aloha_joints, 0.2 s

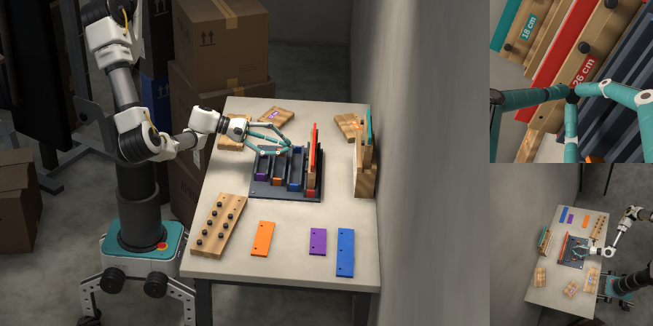R joints 28 42 -89 105 -49 -70 -71, 561 -119 102, 96 0 -28, -28 -1 -96, 10, tips 0 -9 199, 10 6 199, -12 7 199. Torso joints 521. Base. Camera 670 -2068 1381, -10 82 -57, 99 13 0
[0.489, 0.739, -1.545, 1.826, -0.852, -1.225, -1.236, 0.06, 0.000, -0.009, 0.199, 0.010, 0.006, 0.199, -0.012, 0.007, 0.199, 0.521, 0.000, 0.000, 0.000]

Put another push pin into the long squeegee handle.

[0.500, 0.635, -1.551, 1.600, -1.039, -1.209, -1.074, 0.00, 0.000, 0.003, 0.195, -0.008, -0.003, 0.192, 0.006, -0.004, 0.192, 0.522, 0.000, 0.000, 0.000]
